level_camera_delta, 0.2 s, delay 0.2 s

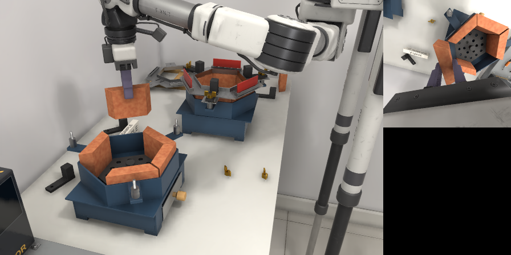R -154 344 778, 1 100 1, 26 1 -97, 26. Base. Camera 1369, 0 50 87, 100 0 0

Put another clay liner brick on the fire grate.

R490519477499503500474 B500500500
